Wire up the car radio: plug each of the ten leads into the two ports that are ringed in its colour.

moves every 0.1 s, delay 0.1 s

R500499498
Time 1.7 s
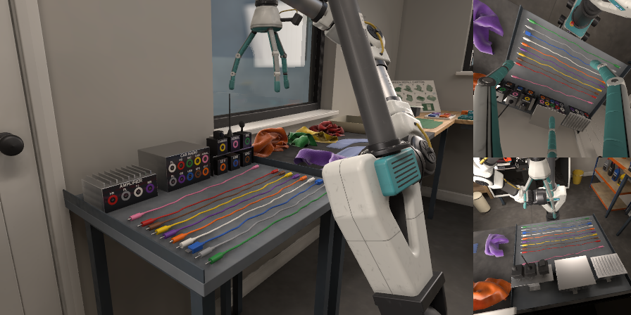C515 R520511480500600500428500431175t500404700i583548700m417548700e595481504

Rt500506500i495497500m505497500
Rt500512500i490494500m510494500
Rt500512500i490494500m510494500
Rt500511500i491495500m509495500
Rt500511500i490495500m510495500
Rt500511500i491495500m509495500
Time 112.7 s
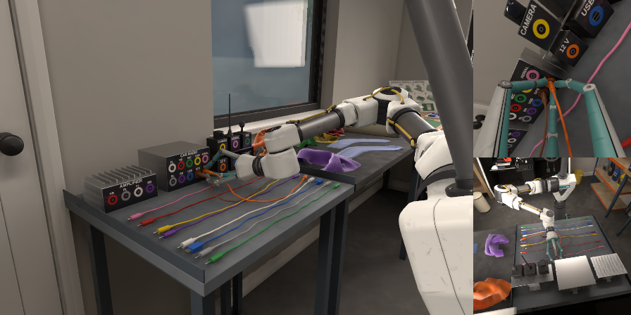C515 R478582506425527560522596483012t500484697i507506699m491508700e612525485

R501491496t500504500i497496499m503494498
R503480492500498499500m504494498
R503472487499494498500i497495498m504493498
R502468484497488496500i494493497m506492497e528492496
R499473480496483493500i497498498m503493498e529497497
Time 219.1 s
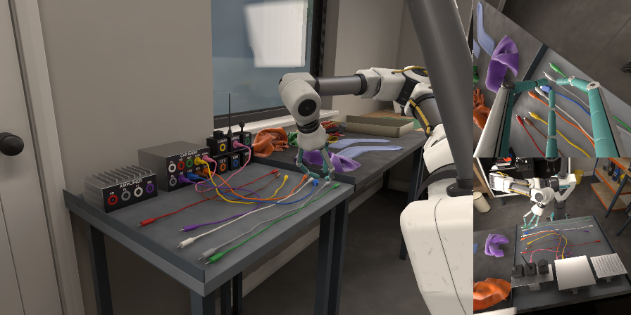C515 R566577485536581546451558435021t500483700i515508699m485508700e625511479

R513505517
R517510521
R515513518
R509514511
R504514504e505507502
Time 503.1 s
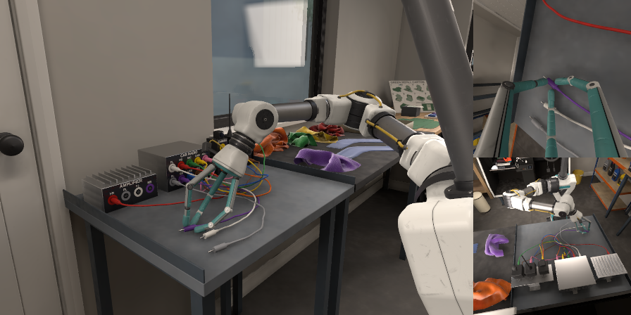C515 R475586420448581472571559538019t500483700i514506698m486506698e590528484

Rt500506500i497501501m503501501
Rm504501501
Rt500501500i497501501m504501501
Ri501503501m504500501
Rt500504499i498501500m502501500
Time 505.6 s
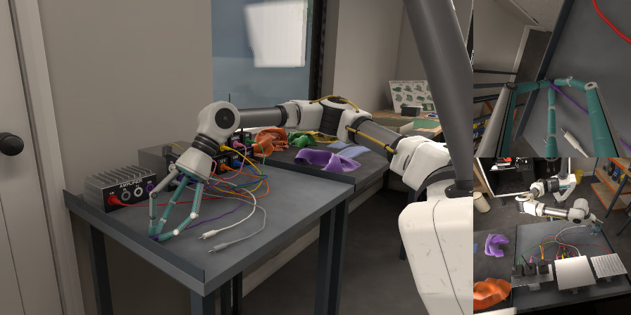C515 R457586409454581463563559551011t500489699i512505699m490505699e569531477

R492457494502491498500t500502499m502500500
R486469487503488497500
R484495484503489497500
R486514486502491498500
R493517491
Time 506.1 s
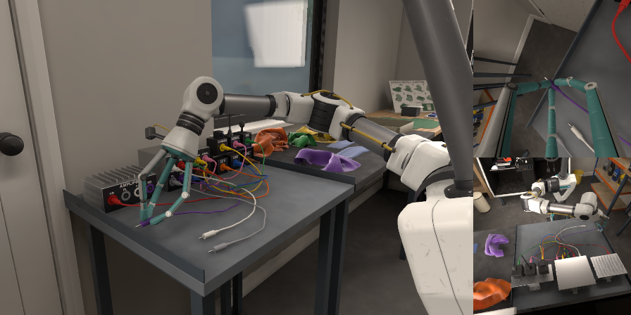C515 R453576406463584460558554561010t500491698i512506699m489505699e562528472

hold
R500502498
hold
hold
R500502499499500501500
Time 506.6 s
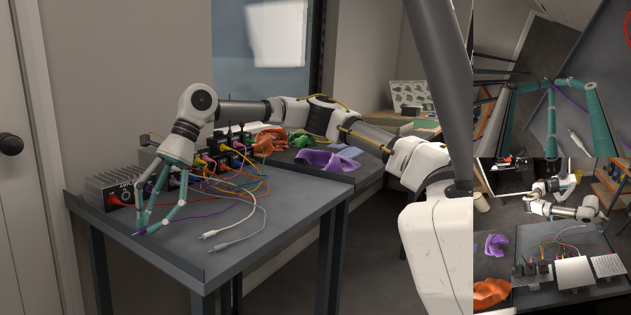C515 R452579405464584459556555563010t500490698i511506699m489505699e559530470

R502505501494499505500i499500499m501500499e511515512
R504508503489499509500t500499500i501500500m499500500e523530522
R505510506485500513500i501501500m499501500
R505512506483500515500t500499500i502501500m498502500
R504511504483500515500t500499500i502502500m498502500
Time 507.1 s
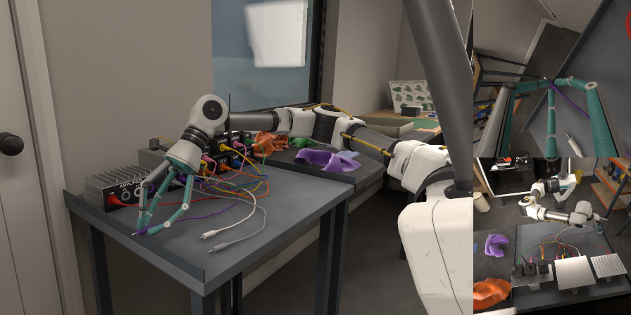C515 R453580405453571447546571553014t500486699i513506699m488506699e568542478

R504510503483500514500
R502507501488501510500
Rt500503499
hold
Rt500501500i498500501m502500501
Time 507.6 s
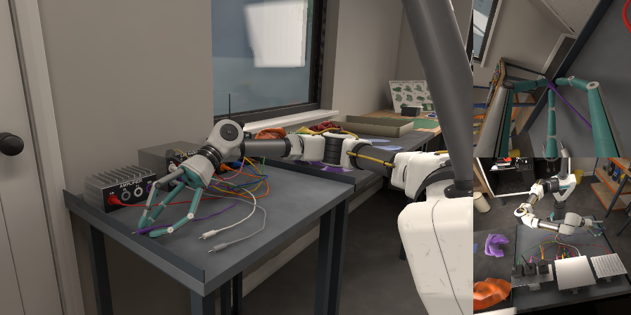C515 R453581406444554437536584541019t500484699i514507699m486507699e575556483

Rt500499500i496499500m504499500
Ri495498500
Ri495497500m504498500
Rt500501500i496497500m504498500
Rt500500501i496497500m504498500
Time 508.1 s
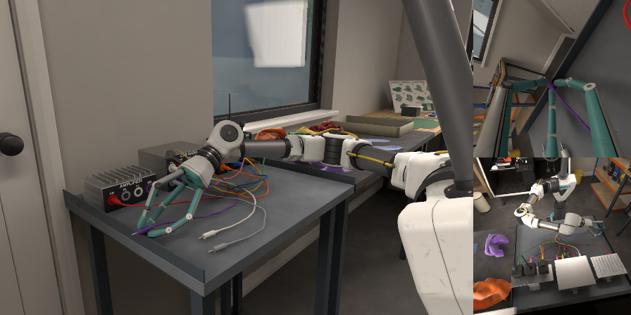C515 R453582406445554437536584541012t500481699i508505700m492505699e575556483

Rt500500501i495497500m504498500
Rt500501500i495497500m504497500
Rm504497500
Rt500506498i496498498m503498498
Rt500511497i491495496m509496496
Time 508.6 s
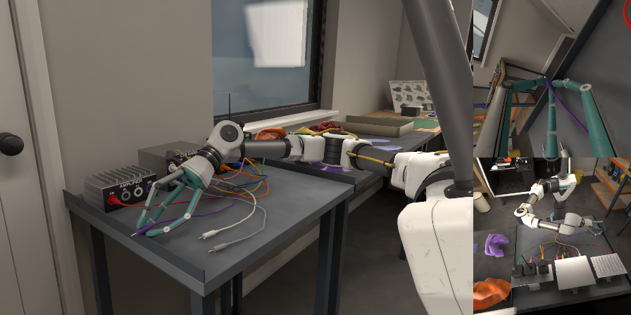C515 R453582406445554437536584541009t500479700i505502701m494503700e575556483

Ri490495495
Rm508495496
R501500499499500501500
R501499500498500502500
R501496500496500503500
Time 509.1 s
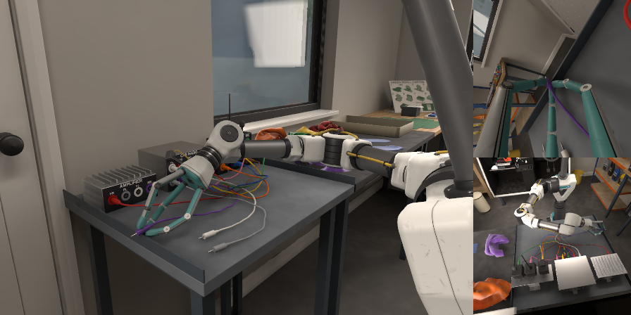C515 R453582406444554437536584540007t500481700i504502700m495503699e576557483

R501493500496500504500
hold
hold
R500498498
hold
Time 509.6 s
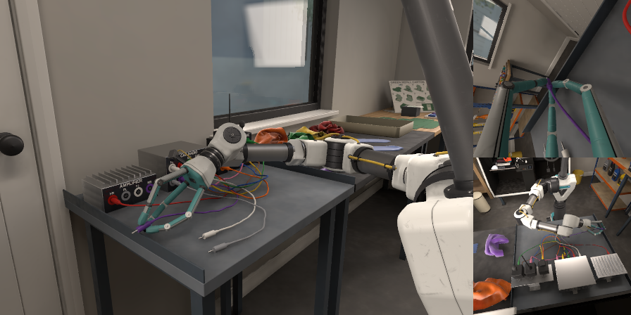C515 R453580406442549435532587537007t500482700i504503699m494503699e578560484

hold
hold
Ri492494496m509496496
R500500498
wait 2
R501493501501507499500t500511497i487491494m513492495
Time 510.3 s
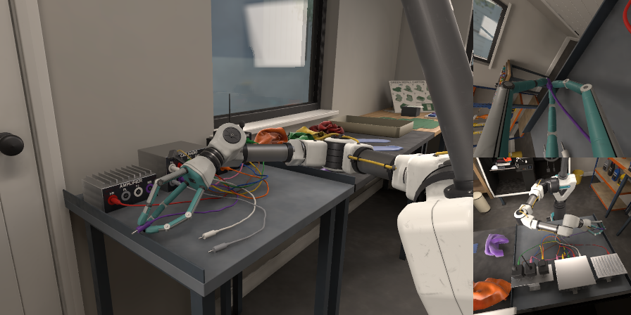C515 R453580406442549435532587537006t500482700i504503699m495503699e577560484

R503487504502515498500t500514496i484489492m516490493
R504480508502521498500t500514495i483489491
R504478512502523498500m516491492
R503478516502523497500i484489492e519444500
R503477520502523498500
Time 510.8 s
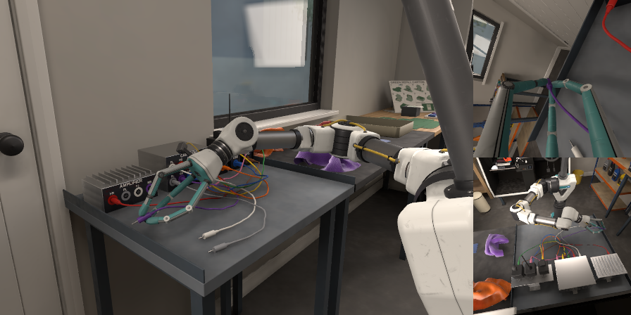C515 R453575409431551449541586531005t500483699i504502699m495503699e583548485

R503477522501523498500
R503480524500523499500
R502483527500523499500
R502486528500523500500
R502489528500523501500e508462486
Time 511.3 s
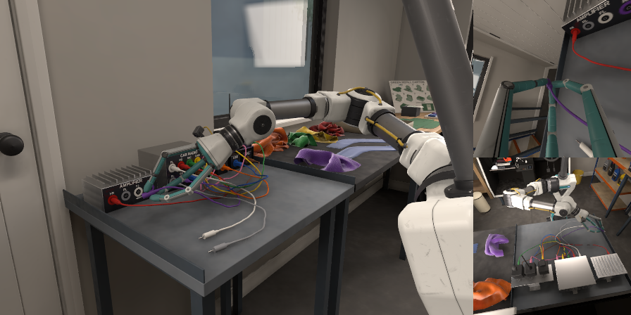C515 R453567422419553475551585515005t500483699i504502699m495503699e590524482

R501493529500524503500e505469487
R500496529500524504500m517491492
R499500530500524505500
R498504530501523505500
R498508528502523506500
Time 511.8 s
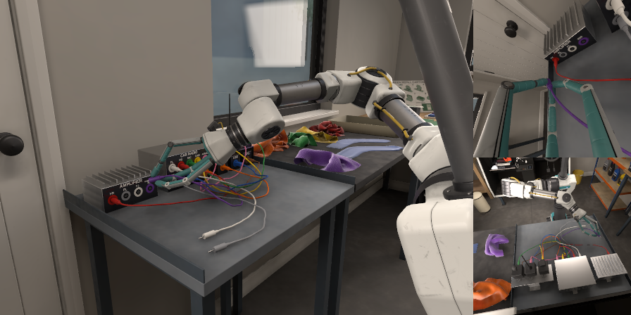C515 R453565439413549507549587496005t500483699i504502699m495503699e591511477

R497513526502524508500
R496517524503523508500e471510497
R496516518503520508500
R496514512503516506500
R496515508503513505500
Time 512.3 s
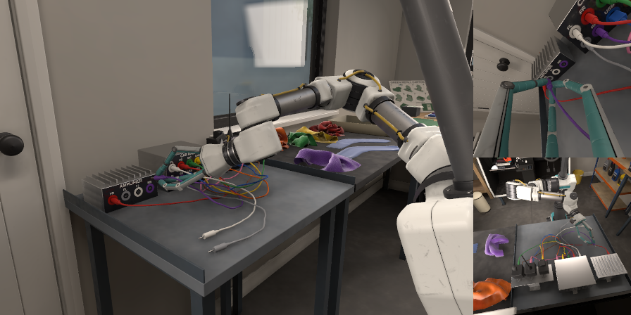C515 R452570452415538537535592485005t500483699i504502699m495503699e580514475

R496514507503512505500
R497513505503512505500
R497512504503512505500e472510491
R496512503503512505500
R495513503503511504500
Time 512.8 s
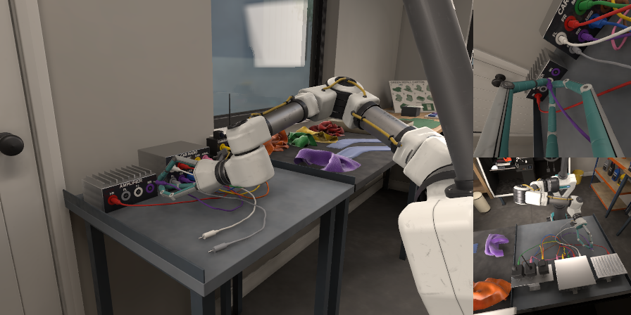C515 R451575456420531551527595483005t500483699i504502699m495503699e571518473

R494515503503510503500
R493517505502509502500
R495514503501506501500
Rt500514495i483490492m516490493
hold
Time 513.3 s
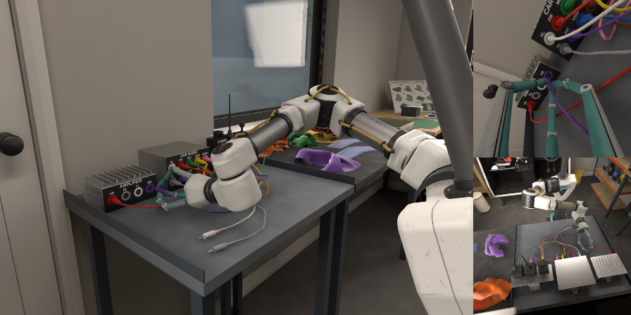C515 R448582459427526563520596483005t500483699i504502699m495503699e560524469

hold
R500499499
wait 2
R500498500
hold
R500498500
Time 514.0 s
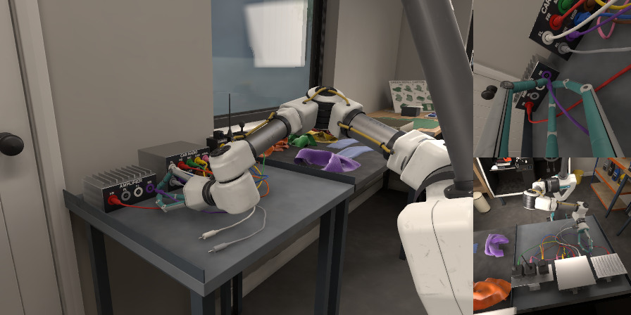C515 R448582459427526564520597483005t500483699i503502699m495503699e560524469

hold
hold
R498500502500499500500
R495501504500497500500
R493501506
R493500506e502502502
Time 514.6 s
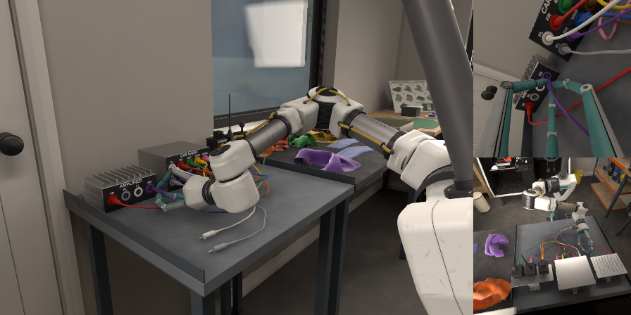C515 R447583460426526562520596483005t500483699i503502699m495503699e561525470

R493499505
R494499503
R495499502
R496499502
R496498502
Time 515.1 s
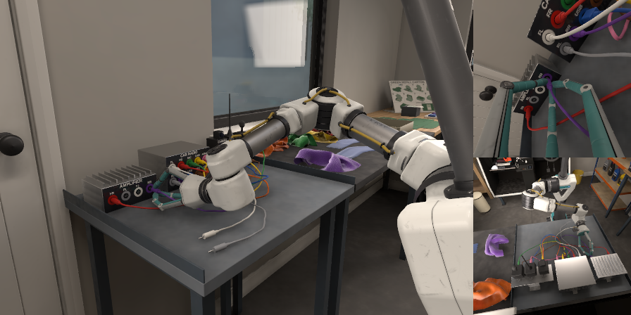C515 R445583462426526562520596483005t500483699i503502699m495503699e561525470

R496499503
R495500504
R494500506
hold
hold
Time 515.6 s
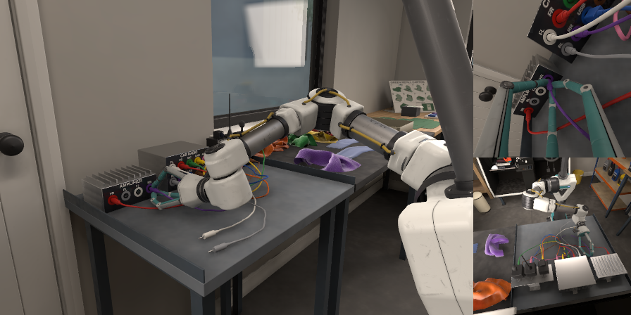C515 R443583464426526562520597483005t500484698i503503699m495504699e561525470

hold
hold
R497500503t500516495i480487490m520487490
R496500504
R498499502t500512497i487491493m513491493
R501498499500501499500t500504500i501499498m500498498
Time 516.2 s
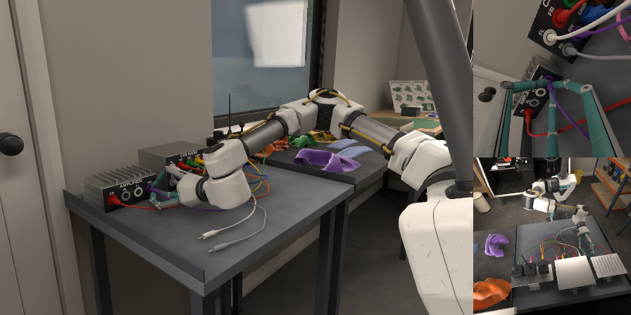C515 R443583464426526561520597483004t500485698i503503699m495504699e561525470

R501496498498502497500t500499501i510504500m491503500
R500494496497503496500t500498502i512505501m490504501
R503495493i511505501m490504501e498493496
R507497490498501498500i504502501m496502501
R510500490m499500500
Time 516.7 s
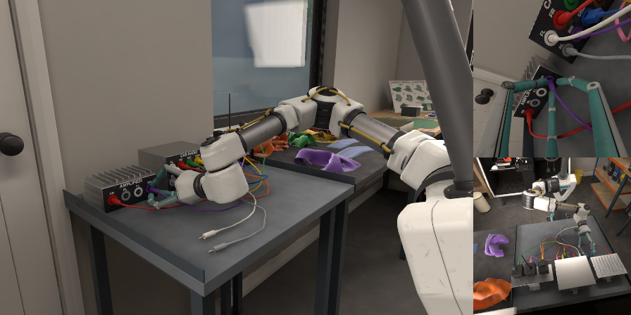C515 R443582463428530563523595480023t500483700i516509699m484509700e560524469

R510502491m501499500
hold
Ri499500500m501500500
R501499498
Rt500504500i497498500m503499500
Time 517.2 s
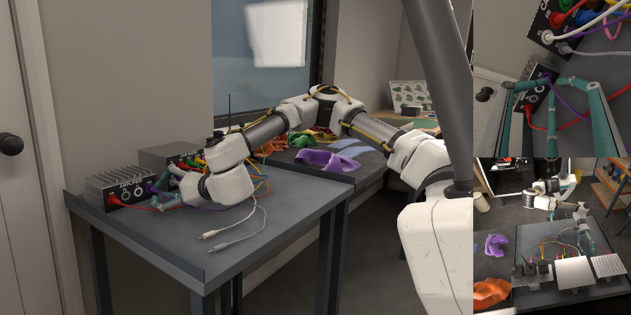C515 R446583461428531562524595479022t500483700i515509700m485508700e561523469

Rt500507500i495497500m505498500
Ri495497500m505498500
Rt500501499i495497500m505497500
Ri495497500m504497500
Ri495497500m504497500
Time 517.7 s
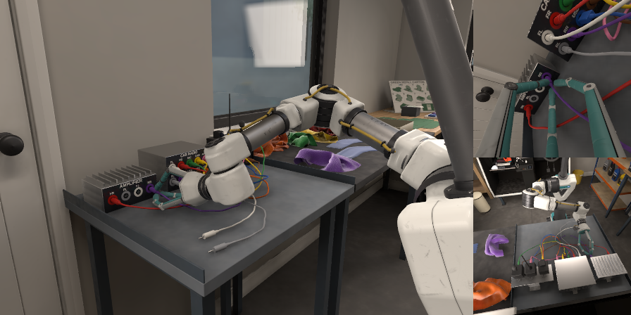C515 R446583461428531562524595479009t500486700i508504700m492505700e561523469

Ri495497500m505497500
Ri495497500m501500500
Rt500507498i491495496m509495496
Rt500515495i483490491m517490492
hold
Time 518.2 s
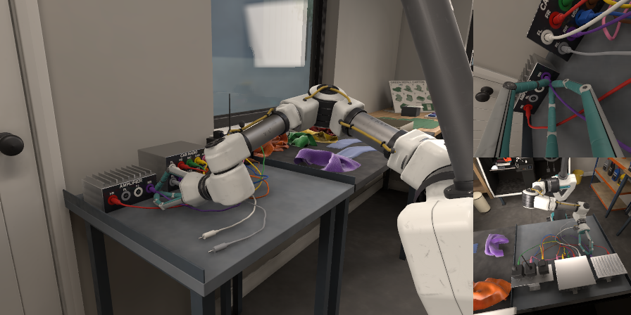C515 R447583461428531562524595479002t500489699i503502700m494503700e561523469

hold
R500499499
R498499501
R497499503
R495499504t500512496i484490492m517490492
R494499506t500513495i482489490m519488490
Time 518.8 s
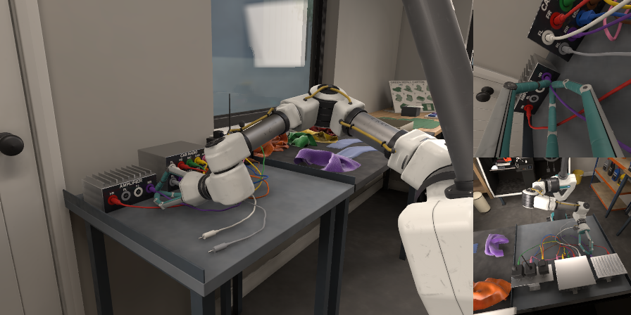C515 R446582461428531562524595480001t500490698i503503699m495504700e561523469

R492500508t500515495i480487489m521486489
R492500509t500515495i479486489m521485489
R491501510
R492501509
R492501509
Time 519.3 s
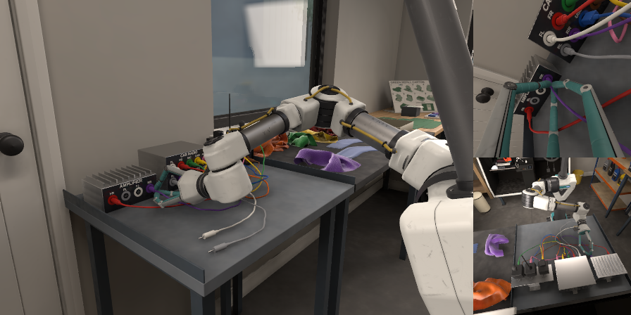C515 R445582462428531562523595480000t500492696i504502699m501507698e561523469

hold
Rt500508499i483494493m507487494
Rt500502501i490498497m501490498
Rt500501501m500491498
R493502506t500501501i491498497m501493498
R497501503t500499502i495501498m498496499
R501499499t500494503i503506500m490500501
R501500498t500490503i509509501m485503502
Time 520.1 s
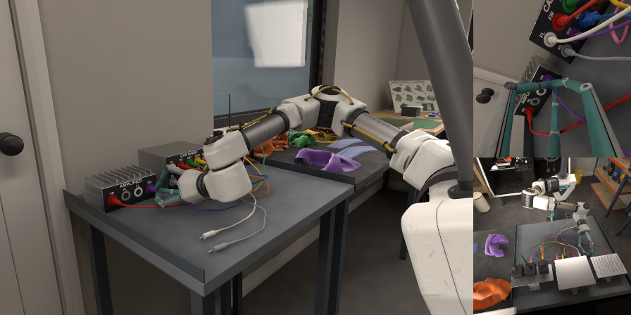C515 R445581463428531562523595480001t500493696i505499698m502508698e561524469

R500501497t500490503i510508501m485503502
R501501497t500491503m489500501e498500498
R503501495t500498501i502501500m496498500
R505501494
R504502495t500501499
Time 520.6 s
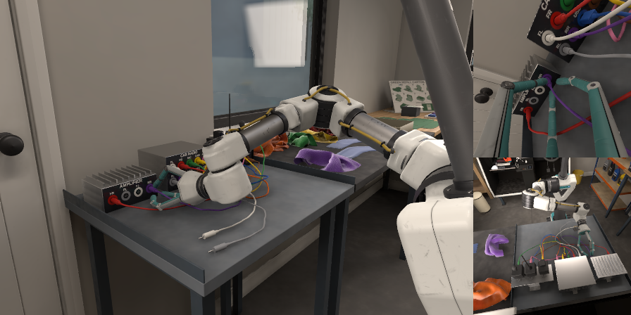C515 R446582462428531562524595480022t500482700i515509699m485508700e561523469

R503502496
hold
hold
Rt500502500i498499500m503499500
Rt500504500i496498500m504498500
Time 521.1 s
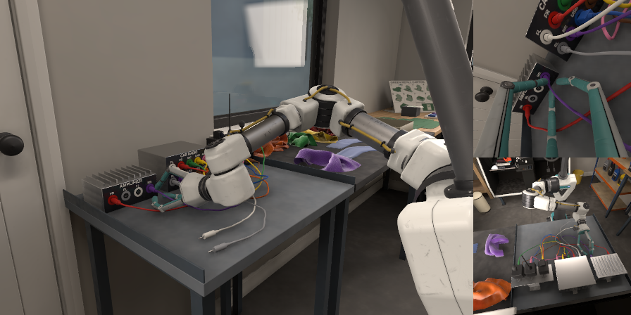C515 R447583461428531562524595479021t500483699i515508699m485508699e561523469

Rt500504500m504498500
Rt500499500i496498500m504498500
Ri496498500m504498500
Ri496498500m504498500
Ri496498500m504498500
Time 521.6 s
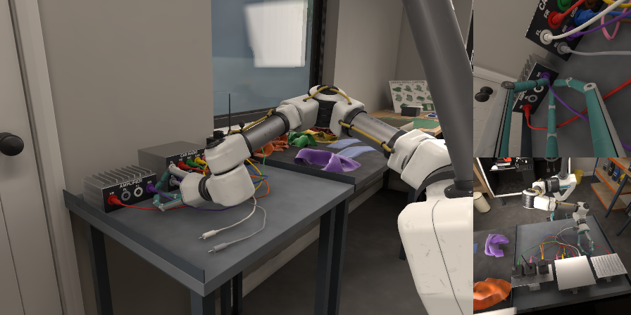C515 R447583461428531562524595479011t500483700i508505699m492504699e561523469

Ri496498500m504498500
Ri496498500m504498500
Ri496497500m504498500
Ri495497500m505497500
Ri495497500m506497500
Rt500501500i497499499m503500499
Rt500507498i490496495m510496495
Rt500514496i481491491m519491491
Rt500519493i474487487m526487487
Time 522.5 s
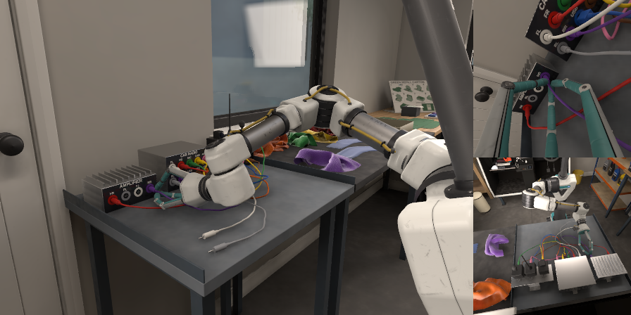C515 R447583461428531562524595479003t500485699i504500700m496500700e561523469

hold
R500498498i476489488
R500497498t500511496i483493492m519491491
R498497500
R497497502
R495498504
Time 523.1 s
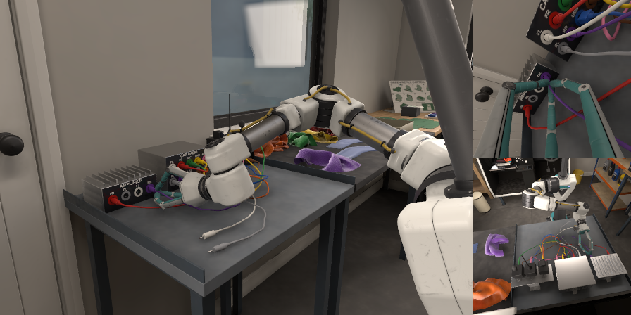C515 R446583461428531562524595479001t500487698i503499699m496501700e561523469

R494498505t500511497i482492492m518489491
R493499506t500512496i480491490m520487489
R492499507t500512496i477491489m521485488
R491501508t500511497i476492489
R490501509t500505499i482496493m509488494
